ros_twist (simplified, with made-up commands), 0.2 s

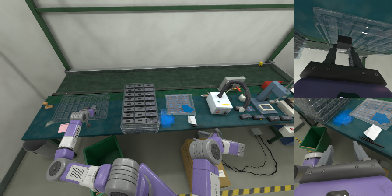R 534 23 96, 3 82 -57, 100 -4 0, 62. L 177 775 90, 52 53 -67, -71 70 0, 39. Camera 29 51 908, 50 44 -75, 66 -75 0

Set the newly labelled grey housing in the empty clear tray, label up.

right_twist: {linear: {x: 0.000, y: 0.000, z: 0.000}, angular: {x: 0.00, y: 0.00, z: 0.00}}
right_gripper: {position: 0.062}
left_twist: {linear: {x: 0.006, y: 0.000, z: -0.052}, angular: {x: 0.00, y: 0.00, z: 0.00}}
left_gripper: {position: 0.033}
